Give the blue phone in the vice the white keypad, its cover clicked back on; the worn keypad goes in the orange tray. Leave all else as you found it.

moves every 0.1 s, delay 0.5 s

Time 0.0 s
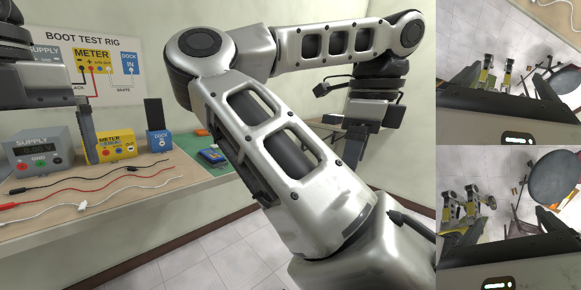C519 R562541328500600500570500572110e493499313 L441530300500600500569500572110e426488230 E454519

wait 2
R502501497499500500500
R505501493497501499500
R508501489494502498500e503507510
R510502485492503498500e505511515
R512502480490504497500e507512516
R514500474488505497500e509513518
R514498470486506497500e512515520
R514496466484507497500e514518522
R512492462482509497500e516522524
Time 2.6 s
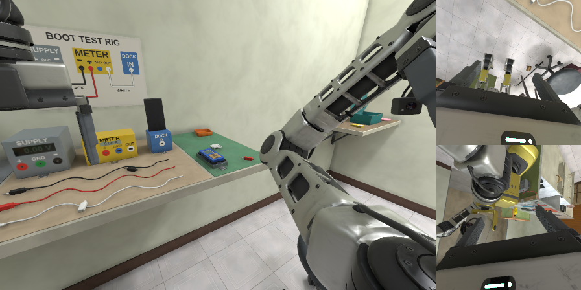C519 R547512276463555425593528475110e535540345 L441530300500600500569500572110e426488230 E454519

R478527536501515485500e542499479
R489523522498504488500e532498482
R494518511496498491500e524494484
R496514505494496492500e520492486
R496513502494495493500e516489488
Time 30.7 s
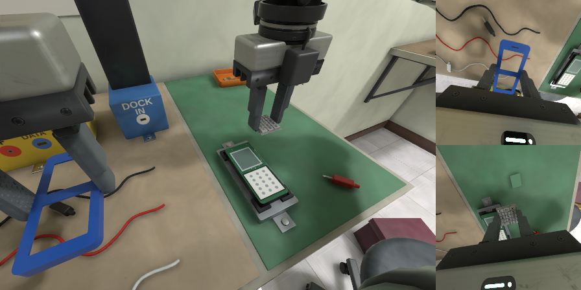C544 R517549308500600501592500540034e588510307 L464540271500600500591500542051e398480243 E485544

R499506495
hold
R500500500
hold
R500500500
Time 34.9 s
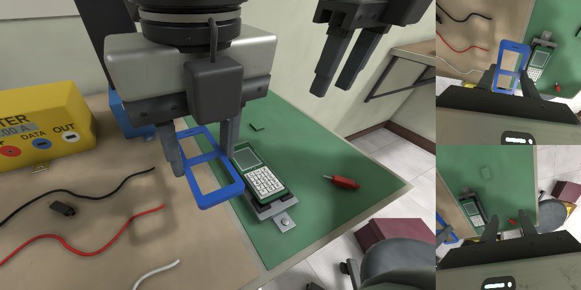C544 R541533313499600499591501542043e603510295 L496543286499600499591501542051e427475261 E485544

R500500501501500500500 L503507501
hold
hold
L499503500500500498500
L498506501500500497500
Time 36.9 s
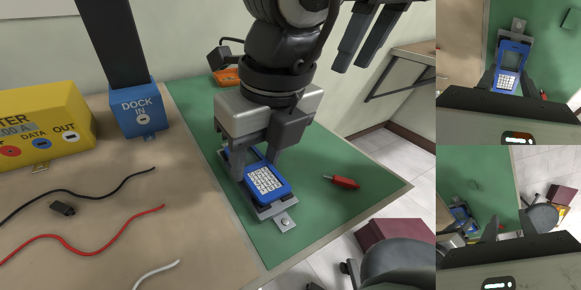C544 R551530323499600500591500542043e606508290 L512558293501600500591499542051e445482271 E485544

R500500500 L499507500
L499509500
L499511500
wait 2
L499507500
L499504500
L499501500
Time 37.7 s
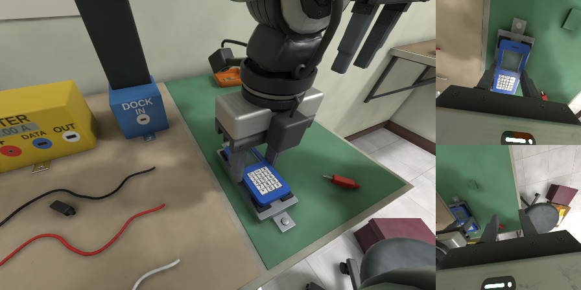C544 R551530322499600500591500542043e606508290 L512558293500600501591500542051e446482272 E485544

L499499500
L499498500
hold
hold
L500500500
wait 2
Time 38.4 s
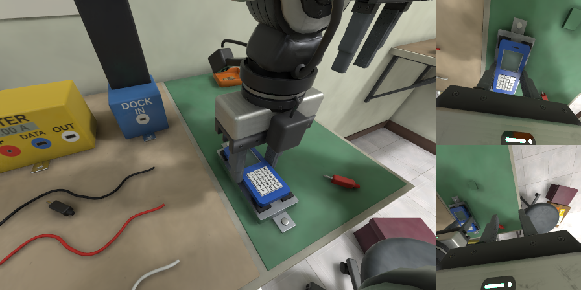C544 R551530322499600500591500542043e606508290 L512558293500600500591500542051e446482272 E485544

hold
L500500500500500500513
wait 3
Le498503503
Le493511510
Le490519516
Le490522518
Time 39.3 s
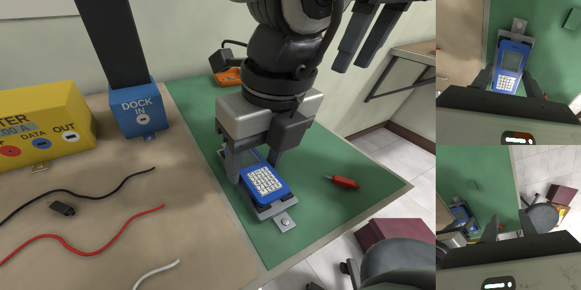C544 R551530322499600500591500542043e606508290 L512559293500600500591500542064e446482272 E485544

L500500500e491524518
Le492525517
L500496500e495518511
L500488500
L498476499
L496464497
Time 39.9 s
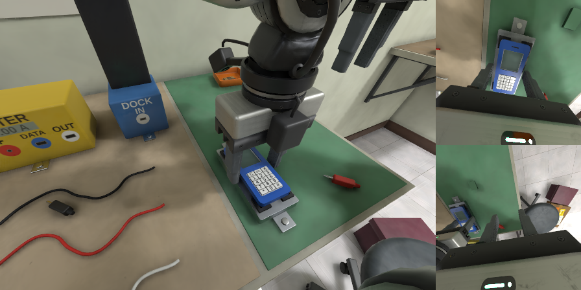C544 R551530322499600500591500542043e606508290 L512558293500600500591500542064e443489277 E485544

L492458493
L488458488
L488466488
L491478491e493486489
L495489495e497488491
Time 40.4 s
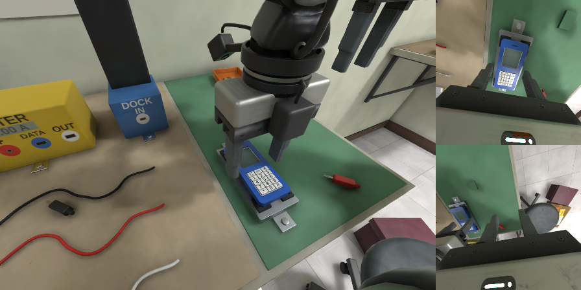C544 R551529322499600500591500542043e606508290 L511553293500600500591500542064e440494281 E485544

L498496498e499494495
hold
hold
hold
hold
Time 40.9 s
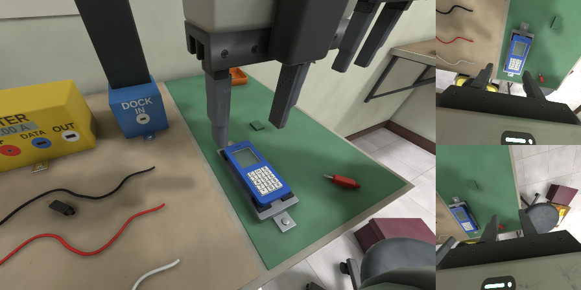C544 R551530322499600500591500542043e606508290 L506534288500600500591500542064e436486275 E485544

hold
hold
hold
hold
hold
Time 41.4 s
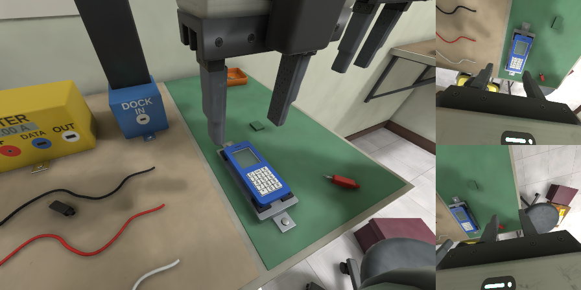C544 R551530322499600500591500542043e606508290 L506533288500600500591500542064e435485274 E485544

hold
hold
hold
hold
hold
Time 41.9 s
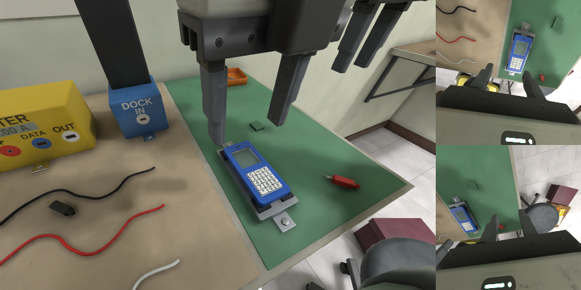C544 R551530322499600500591500542043e606508290 L506533288500600500591500542064e435485274 E485544

done
